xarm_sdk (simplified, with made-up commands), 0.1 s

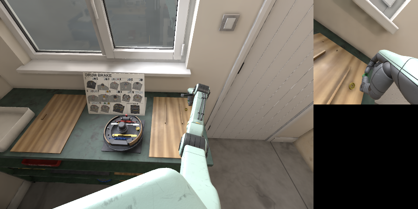R 520 640 64, 0 1 -100, 43 90 1, 2, tips 22 39 129, 25 69 131, 8 53 77, -14 50 68. Base. Head 70 48. Camera 57 74 804, 23 63 -74, 94 -34 0
arm.set_servo_cartesian([520.1, 639.7, 64.5, 179.7, 0.0, 154.8])
arm.set_gripper_position(18)
arm.move_thumb(22.2, 39.3, 128.8)
arm.move_index(24.5, 68.5, 130.8)
arm.move_middle(8.4, 53.2, 76.7)
arm.move_ring(-13.6, 50.4, 68.5)
base.move(0.0, 0.0, 0.0)
head.move(70.0, 48.0)

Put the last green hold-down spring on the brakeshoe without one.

arm.set_servo_cartesian([484.3, 637.9, 93.3, 179.9, -0.3, 154.8])
arm.set_gripper_position(3)
arm.move_thumb(23.1, 44.0, 127.3)
arm.move_index(25.4, 63.7, 128.6)
arm.move_middle(8.4, 53.3, 76.6)
arm.move_ring(-13.6, 52.3, 67.6)
base.move(0.2, 0.0, 0.0)
